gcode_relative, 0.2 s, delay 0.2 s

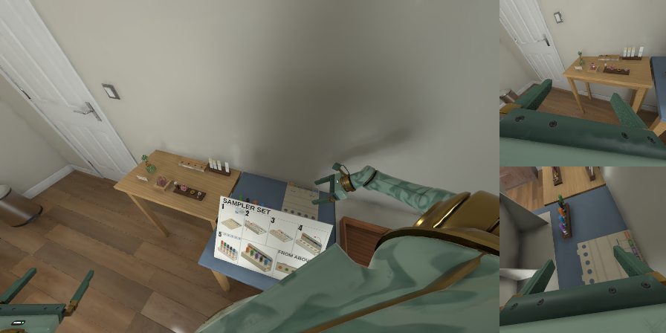R 349 -518 198, 51 48 -72, 66 -75 -4, 110. L 416 347 303, 92 -28 -28, -38 -83 -42, 110. Base. Head -28 45. Camera 89 -38 815, 62 -33 -71, -47 -88 0

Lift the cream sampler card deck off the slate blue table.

T1 G91 G1 X-0.1 Y0.3 Z-17.9
T2 G91 G1 X-0.1 Y0.1 Z-18.4
